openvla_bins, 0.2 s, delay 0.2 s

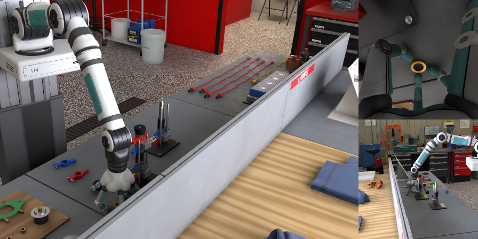R -197 282 1327, -5 89 45, -31 41 -86, 41, tips 0 -29 132, 110 -36 132, 16 23 132, -17 23 132, -113 -37 129. Camera 1670, 5 -89 -44

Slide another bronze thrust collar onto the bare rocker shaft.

128 128 128 128 128 128 53 128 132 128 128 128 128 126 125 129 130 125 129 128 128 128
